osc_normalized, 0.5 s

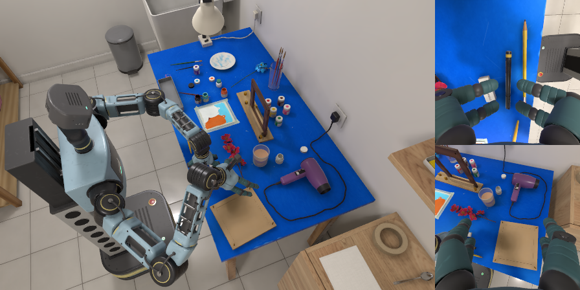R 519 -301 268, 62 17 -77, 26 -97 -1, 112, tips 19 -66 131, 19 66 131, -19 66 131, -19 -66 131. L 444 -102 43, 0 0 -100, -100 7 0, 24, tips 19 20 109, 19 -20 109, -19 -20 109, -19 20 109. Base. Camera 304 -738 1185, 18 53 -83, 93 -38 -5

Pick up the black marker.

[-0.008, 0.006, 0.001, 0.000, 0.000, 0.000, -1.00, 0.000, 0.000, 0.000, 0.000, 0.000, 0.000, 0.000, 0.000, 0.000, 0.000, 0.000, 0.000, -0.001, 0.006, -0.008, 0.000, 0.000, 0.000, 0.58, 0.000, 0.000, 0.000, 0.000, 0.000, 0.000, 0.000, 0.000, 0.000, 0.000, 0.000, 0.000, 0.000, 0.000, 0.000]
